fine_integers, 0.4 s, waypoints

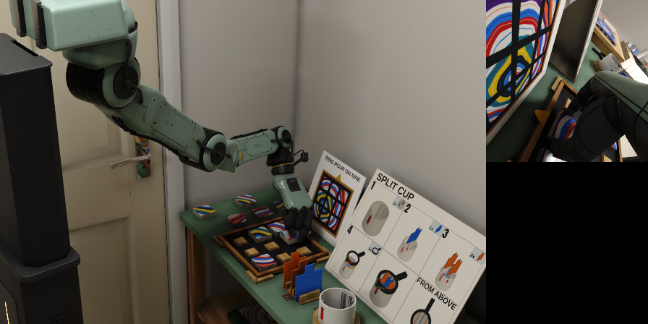R 660 62 836, -11 1 -99, -15 -99 0, 28, tips 20 23 149, 19 88 150, 8 54 75, -13 51 67. Camera -564 -1308 1962, 54 71 -44, 80 -60 1
65973,6194,83593,-31232,2381,1711,2842,2029,2334,14877,1948,8779,14971,826,5394,7537,-1339,5143,6733

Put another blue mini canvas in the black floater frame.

66002,6207,83549,-31229,2375,1706,3094,1959,2184,14883,1951,8861,14963,830,5314,7602,-1334,5059,6788
